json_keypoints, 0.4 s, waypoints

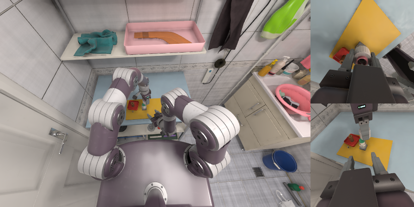R 389 11 964, 73 44 -52, 52 -86 -1, 54. L 521 64 940, 0 -1 -100, -85 -52 1, 48. Base. Camera 12 -1 1715, 53 -1 -85, -2 -100 0
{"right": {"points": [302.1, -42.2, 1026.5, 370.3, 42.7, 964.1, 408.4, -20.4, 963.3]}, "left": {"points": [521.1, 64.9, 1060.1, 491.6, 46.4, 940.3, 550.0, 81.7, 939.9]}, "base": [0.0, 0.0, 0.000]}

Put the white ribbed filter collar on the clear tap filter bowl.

{"right": {"points": [302.0, -42.0, 1026.7, 370.3, 42.7, 964.1, 408.2, -20.4, 963.4]}, "left": {"points": [514.0, 84.8, 1031.2, 488.5, 69.5, 911.4, 538.3, 99.7, 911.1]}, "base": [0.0, -0.1, 0.000]}
